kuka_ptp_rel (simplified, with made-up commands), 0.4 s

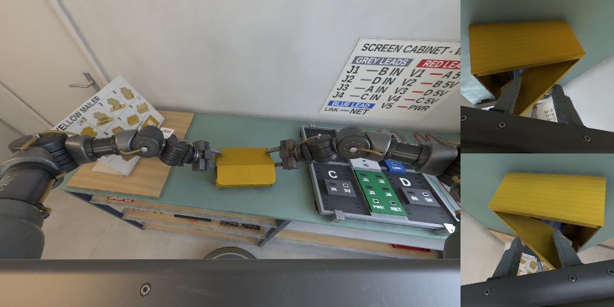R joints 71 54 -93 115 -31 -8 38, 512 -165 117, 31 66 -68, -90 -2 -43, 49. L joints 70 38 -91 116 -34 -24 48, 508 49 117, 34 -65 -68, 90 2 43, 49. Torso joints 818. Base. Head 0 52. Camera 124 0 647, 62 0 -79, 0 -100 0

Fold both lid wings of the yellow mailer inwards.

R: PTP_REL {A1 0.95, A2 0.68, A3 -1.48, A4 0.23, A5 1.07, A6 0.39, A7 -0.33}
R: GRIP(48.4)
L: PTP_REL {A1 0.04, A2 0.69, A3 -0.22, A4 0.33, A5 0.31, A6 0.25, A7 -0.30}
L: GRIP(48.8)
